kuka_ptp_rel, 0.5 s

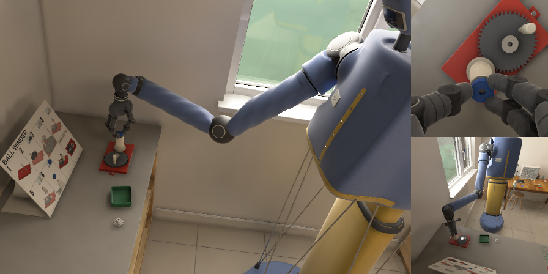R joints 42 0 34 65 -66 -114 1, 917 -408 128, 1 0 -100, 82 58 1, 15, tips 0 -19 176, 15 19 177, -15 17 177. Torso joints 885. Base. Camera 723 1002 1237, -11 -78 -61, -99 3 14

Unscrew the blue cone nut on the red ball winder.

PTP_REL {A1 1.31, A2 -0.31, A3 2.10, A4 -1.76, A5 -3.68, A6 -1.50, A7 -49.65}
GRIP(0.5)
